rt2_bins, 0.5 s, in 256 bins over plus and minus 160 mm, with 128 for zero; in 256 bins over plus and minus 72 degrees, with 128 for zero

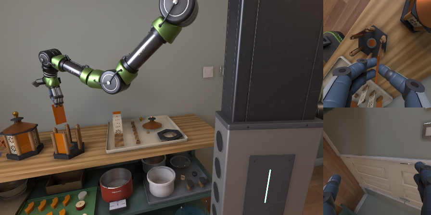R 476 -257 247, 84 -8 -53, 53 -5 84, 126, tips 0 -75 146, 12 74 147, -12 74 147. L 282 839 262, -7 -9 -99, 61 78 -11, 0, tips 0 8 145, 12 -7 146, -12 -7 146. Base. Camera -594 288 487, 96 1 -29, 0 -100 -3

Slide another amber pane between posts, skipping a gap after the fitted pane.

0 128 128 128 128 128 128 0 128 128 128 128 128 128 128 128 128 128 129 128 128 128 128 255 128 128 128 128 128 128 128 128 128 128 128 128
